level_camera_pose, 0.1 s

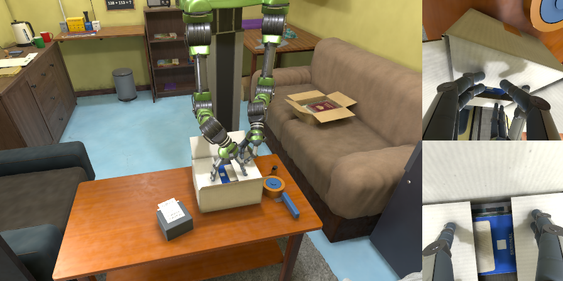R 65 796 864, 3 95 -31, -98 -3 -20, 126, tips 0 -75 146, 12 74 147, -12 74 146. L 141 787 970, -42 87 -27, 46 -5 -88, 25, tips 0 21 145, 12 -21 147, -12 -20 146. Base. Camera 956, -1 58 82, 100 2 0
R516699466503595469402497480126t500500500i500500500m500500500 L535697492458587473546495412025t500500500i500500500m500500500 B500500500

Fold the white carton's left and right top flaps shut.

R516700466504595469402497480126i500499500m500492504 L538689499464587467557492418025i500499500m500501500
